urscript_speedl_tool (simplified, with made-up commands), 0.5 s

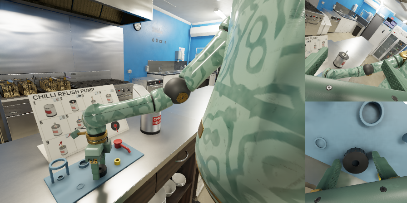R -185 395 443, -1 100 0, -5 0 100, 64. L -259 -134 226, 31 7 95, 90 -35 -26, 110. Base. Camera 422, 1 28 96, 100 -3 0

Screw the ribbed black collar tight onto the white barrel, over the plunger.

right: speedl(in_tool([0.000, -0.001, -0.002, 0.00, 0.00, 0.00]), a=5)
right: rq_move(171)
left: speedl(in_tool([0.000, 0.000, 0.000, 0.00, 0.00, 0.00]), a=5)
left: rq_move(0)
set_base([0.000, 0.000, 0.000])
